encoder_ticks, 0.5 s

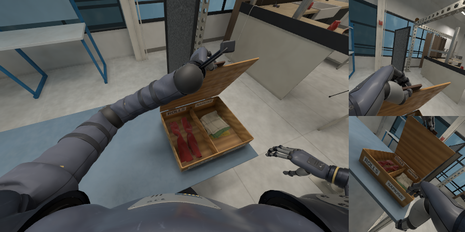R joints 21 116 -89 115 37 37 23, 251 -453 183, 20 16 -97, 78 57 26, 79, tips 15 0 124, 21 94 125, 4 94 125, -12 94 122, -28 95 107. L joints 62 3 -60 111 3 -83 103, 543 -151 469, 44 -70 -57, -90 -29 -33, 3, tips 15 -38 123, 21 -56 124, 4 -57 124, -13 -57 122, -27 -56 109. Torso joints 835. Base. Head 0 54. Camera 122 0 717, 58 0 -81, 0 -100 0
2283,3363,1033,3353,2471,2471,2309,79,15,0,124,21,94,125,4,94,125,-12,94,122,-28,95,107,2752,2087,1361,3312,2078,1107,3224,3,15,-38,123,21,-56,124,4,-57,124,-13,-57,122,-27,-56,109,835,0,0,2048,2048,2666

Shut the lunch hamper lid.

2282,3360,1035,3350,2470,2470,2311,79,15,0,125,21,93,125,4,94,125,-13,95,121,-27,95,106,2734,2078,1289,3350,2000,1089,3240,0,16,-52,118,21,-50,122,4,-55,123,-12,-54,121,-27,-56,109,836,0,0,2048,2047,2666
